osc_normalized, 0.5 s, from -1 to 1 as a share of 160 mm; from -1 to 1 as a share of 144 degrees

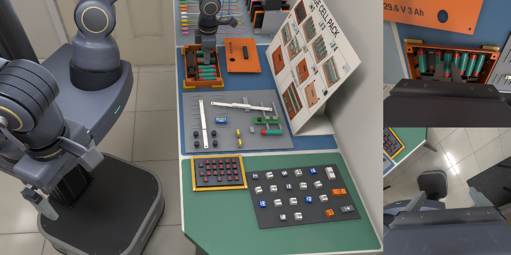R 327 -262 277, 0 0 -100, 0 -100 0, 110. L 311 450 38, 0 0 -100, 45 -89 0, 17. Base. Camera 629 -432 777, -25 58 -77, 92 40 1

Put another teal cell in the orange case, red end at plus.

[0.000, 0.000, 0.000, 0.000, 0.000, 0.000, -1.00, 0.000, 0.000, -0.018, 0.000, 0.000, 0.000, 0.42, 0.000, 0.000, 0.000]
